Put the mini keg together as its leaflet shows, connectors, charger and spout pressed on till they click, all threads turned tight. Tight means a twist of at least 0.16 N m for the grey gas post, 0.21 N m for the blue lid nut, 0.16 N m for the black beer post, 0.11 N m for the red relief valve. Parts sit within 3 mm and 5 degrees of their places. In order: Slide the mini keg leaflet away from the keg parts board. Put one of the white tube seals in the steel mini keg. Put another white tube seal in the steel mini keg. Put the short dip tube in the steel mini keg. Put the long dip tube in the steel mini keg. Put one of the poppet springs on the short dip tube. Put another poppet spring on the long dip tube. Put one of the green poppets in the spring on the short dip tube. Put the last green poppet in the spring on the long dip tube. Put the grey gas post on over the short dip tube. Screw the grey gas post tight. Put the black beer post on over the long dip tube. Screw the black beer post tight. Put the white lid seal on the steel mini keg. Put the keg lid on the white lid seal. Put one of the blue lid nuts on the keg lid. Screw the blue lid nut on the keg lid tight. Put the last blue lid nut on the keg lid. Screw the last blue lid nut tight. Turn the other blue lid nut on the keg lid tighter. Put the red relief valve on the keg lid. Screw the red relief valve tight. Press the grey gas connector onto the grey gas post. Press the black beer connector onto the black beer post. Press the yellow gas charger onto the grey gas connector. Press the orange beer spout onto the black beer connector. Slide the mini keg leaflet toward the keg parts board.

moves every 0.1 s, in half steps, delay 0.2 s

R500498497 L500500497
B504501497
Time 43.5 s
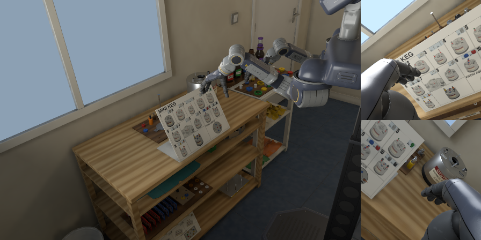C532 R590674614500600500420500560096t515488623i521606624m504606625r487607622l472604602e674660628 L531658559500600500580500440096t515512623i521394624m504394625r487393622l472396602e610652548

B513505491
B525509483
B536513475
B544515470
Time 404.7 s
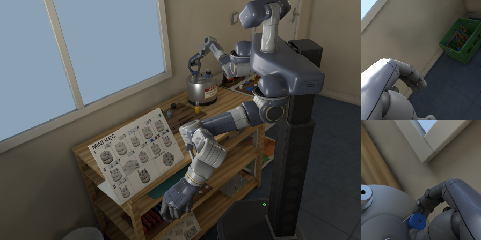C532 R509696724500600500411501545020t514529624i524564625m506564625r490540563l479539557e564671652 L486682403500600500593500538044t515483624i524424626m507423625r490460566l479461560e502660478

R501498498500608500500m500492497
R501498498500610500500r500500497l500500498
R501498498500610500500r500500497l500500498
R501498498500610500500t503516495i499492497l500500498e451486502
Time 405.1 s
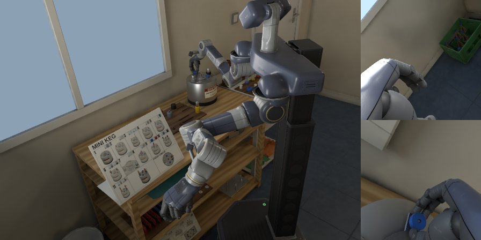C532 R509696724500600499470500596020t514529624i524563625m506563625r490540560l479539554e561681646 L486682403500600500593500538044t515483624i524424626m507423625r490460566l479461560e502660478

R501498498500610500500
R501498498501608498500r500501498l500501498
R501496498499606497500
R501496498498582499500
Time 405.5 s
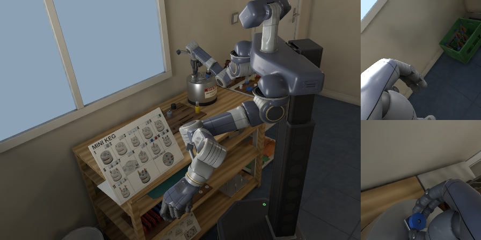C532 R509697725499600500549500587020t514528624i524563625m506563625r491540557l479540552e549676647 L486683403500600500593500538044t515483624i524424626m507423625r490460566l479460560e502660478

R502496496500540500500t503517495r499502499l500501499
hold
hold
hold
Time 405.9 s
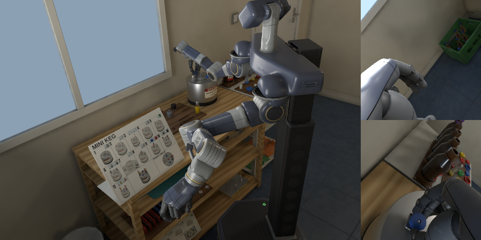C532 R509696725499600501571500570020t514528624i524563625m506563625r490542556l478541551e540668648 L486682403500600500593500537044t515483624i524424626m507423625r490460566l479461560e502660478

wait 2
R501494498
hold
R500494496500500500500
hold
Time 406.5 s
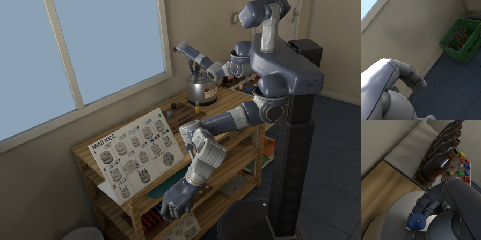C532 R509696724500600500571500570020t515529624i524564625m506563625r490542556l478541551e540667648 L486682403500600500593500538044t515483624i524424626m507423625r490460566l479461560e502660478

hold
R501494498500498500500t502512497i498493499m500494498r500501500
R501494498500496500500t501504499i499498499m500498499r500501500
R502494496500494500500t500499500i500501500m500501500r500499500
R502496496500484500500t500498500i501502500m500502500r500499500
R503496499500448500500t500497500i501502500m500503500e544538496
